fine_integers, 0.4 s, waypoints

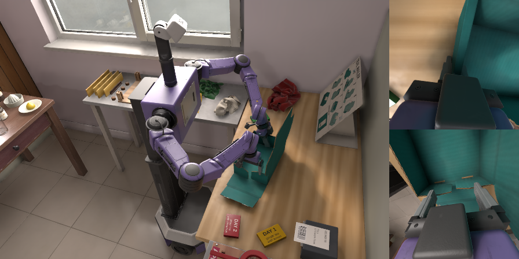R 454 -124 92, 3 11 -99, 98 -21 1, 93. L 506 135 22, 29 -6 -96, -22 -98 0, 15. Base. Camera 610 -1069 1219, -31 68 -66, 94 32 -11
45387,-12414,9200,-23916,-19357,-1419,9302,50585,13476,2223,30598,-3380,4612,1473,0,0,0

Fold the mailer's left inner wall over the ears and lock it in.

45646,-12547,8104,-23905,-19326,-1219,9400,50742,13298,242,30592,-3389,4545,1053,-1,0,3
